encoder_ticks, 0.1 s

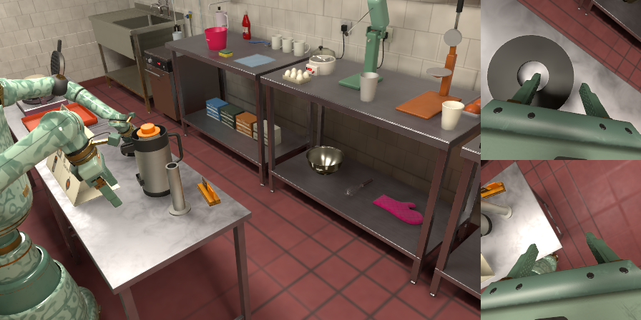R joints 101 69 -76 96 -127 110 -16, 514 -406 365, 32 6 -94, 15 -99 -1, 88. L joints 78 55 -108 83 -153 66 83, 534 460 38, 35 38 -86, 74 -67 1, 72. Torso joints 368. Base. Camera 679 -1271 925, 16 84 -52, 97 -23 -6
3199,2831,1178,3145,602,3295,1865,88,2931,2677,822,2993,312,2801,2987,72,368,0,0,2048

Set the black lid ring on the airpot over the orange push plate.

3199,2831,1178,3145,602,3295,1865,88,2906,2659,827,2955,309,2776,2997,72,368,0,0,2048
